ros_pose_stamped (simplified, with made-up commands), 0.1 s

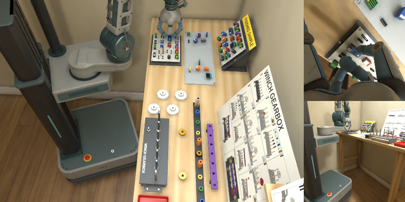R 506 86 848, 0 0 -100, -35 -94 0, 84, tips 0 -126 136, 21 0 157, 0 -23 110, -22 0 157. Base. Camera 113 -912 1725, 17 57 -81, 96 -29 -1
pose: {position: {x: 0.5060, y: 0.0859, z: 0.8479}, orientation: {x: -0.984, y: 0.176, z: -0.001, w: 0.001}}
gripper: {position: 0.0843}
thumb: {thumb_x: 0.0000, thumb_y: -0.1265, thumb_z: 0.1356}
index: {index_x: 0.0207, index_y: 0.0000, index_z: 0.1568}
middle: {middle_x: 0.0000, middle_y: -0.0232, middle_z: 0.1095}
ring: {ring_x: -0.0215, ring_y: 0.0000, ring_z: 0.1574}
base: {forward: 0.0000, left: 0.0000, turn_left: 0.000}

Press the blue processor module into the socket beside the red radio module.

pose: {position: {x: 0.5060, y: 0.0858, z: 0.8478}, orientation: {x: -0.984, y: 0.176, z: -0.001, w: 0.001}}
gripper: {position: 0.0842}
thumb: {thumb_x: 0.0000, thumb_y: -0.1263, thumb_z: 0.1357}
index: {index_x: 0.0219, index_y: 0.0000, index_z: 0.1573}
middle: {middle_x: 0.0000, middle_y: -0.0231, middle_z: 0.1098}
ring: {ring_x: -0.0217, ring_y: 0.0000, ring_z: 0.1575}
